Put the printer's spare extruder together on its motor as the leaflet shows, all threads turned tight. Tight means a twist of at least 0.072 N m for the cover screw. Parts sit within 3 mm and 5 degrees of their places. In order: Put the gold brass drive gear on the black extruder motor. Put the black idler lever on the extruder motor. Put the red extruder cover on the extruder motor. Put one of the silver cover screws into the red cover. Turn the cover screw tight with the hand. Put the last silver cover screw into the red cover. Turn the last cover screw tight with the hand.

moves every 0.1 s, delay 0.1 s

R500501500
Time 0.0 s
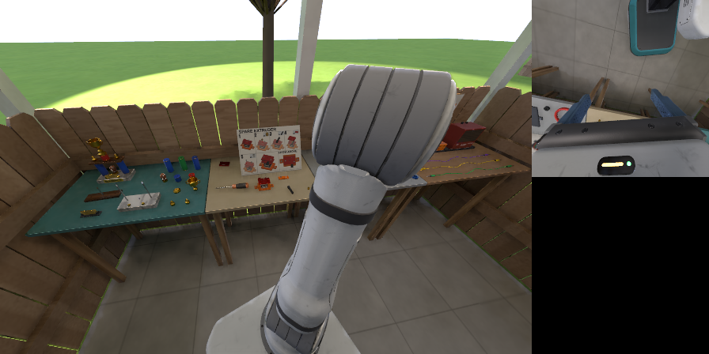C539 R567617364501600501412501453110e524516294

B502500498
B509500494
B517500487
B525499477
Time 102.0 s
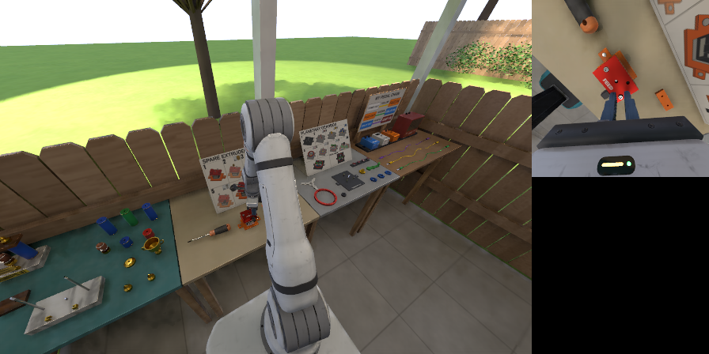C539 R484669390500600500493500600013e499536338

R500501500500439500500
R500501500500439500500
R500501500500440500500
R500501500500440501500
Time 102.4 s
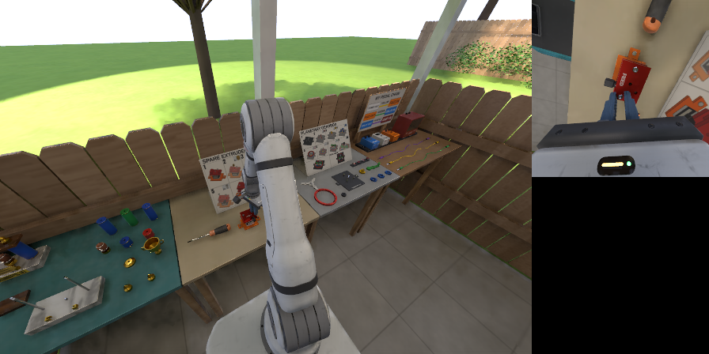C539 R484669390500600500418500557013e499536338

R500501500499440501500
R501501500499440500500
R500501500500439500500
R500501500500439501500
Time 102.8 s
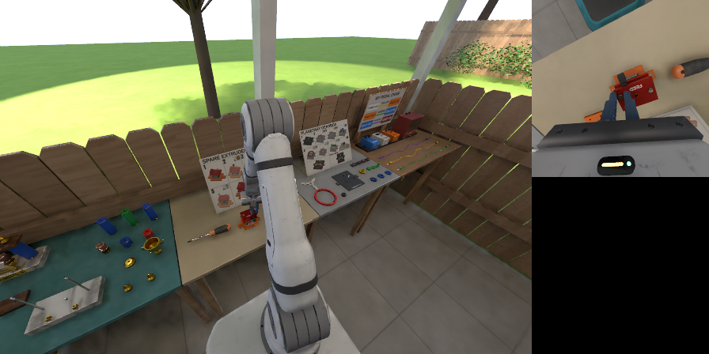C539 R485669390500600500404500472013e499536339

R500501500500440501500
R500501500500440500500
R500501499500439500500
R500501500500439501500
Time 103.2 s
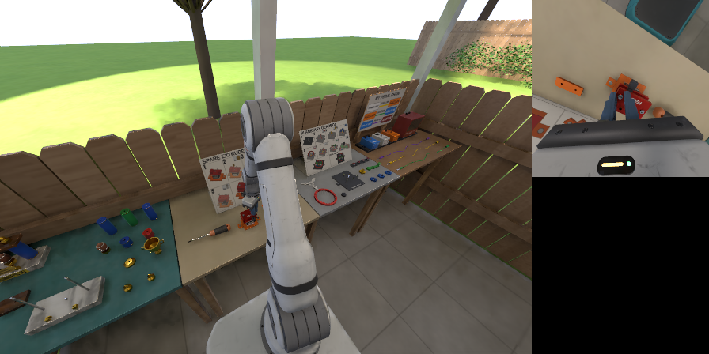C539 R484669390500600500462500407013e499536339

R500501500500440501500
R500501500500440500500
R500501500500440500500
R500501500500440501500
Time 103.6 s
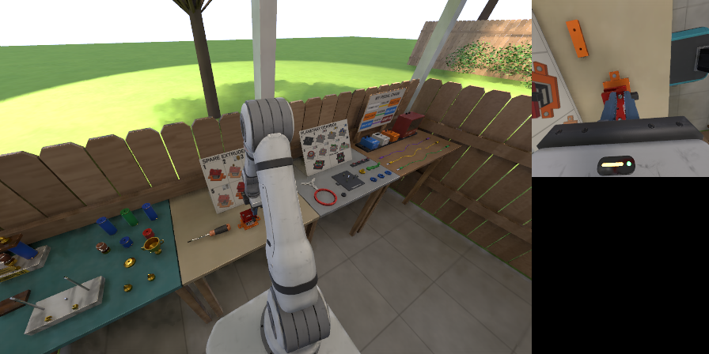C539 R484669390500600500549500413013e499536339

R500501500500439501500
R500500500500441501500
R500500500500449500500
R501501500500459500487
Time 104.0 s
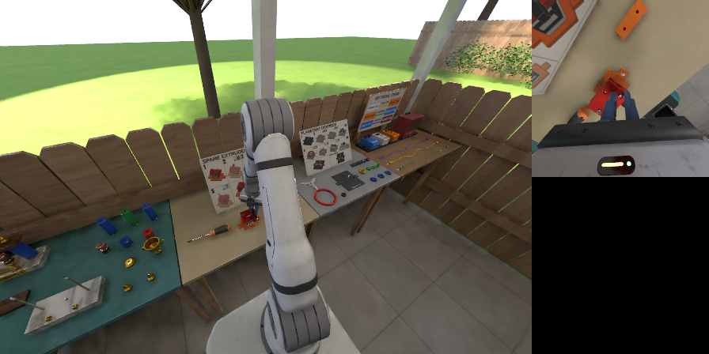C539 R484669390500600500598500481013e499536339

R500501500500476500500
hold
R500501500
hold
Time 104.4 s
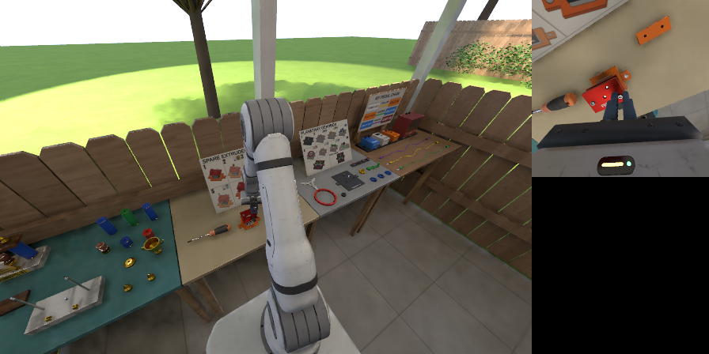C539 R484669390500600500599500511008e499536339

hold
R500501500500516500500
R500501500500533500500
R500501500500547500500
R500501500500555500500
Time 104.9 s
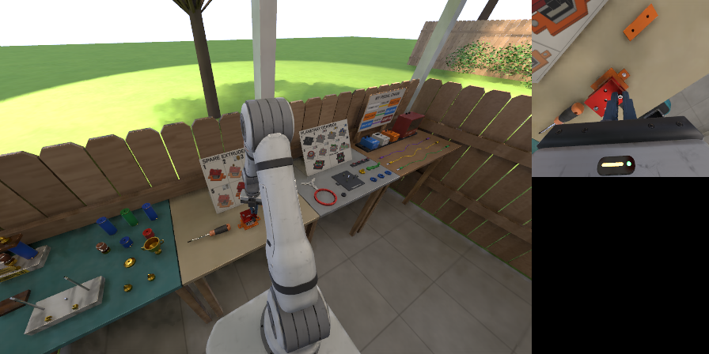C539 R484669390500600500598500478007e499536338

R500501500500559499500
R500501500500560499500
R500501500500561499500
R500501500500561499500
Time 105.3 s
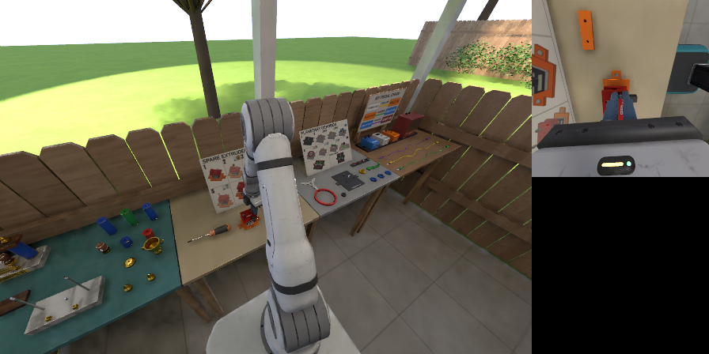C539 R484669390500600500546500411007e499536339

R500501500500560499500
R500501500500560499500
R500501500500561500500
R500501500501561500500
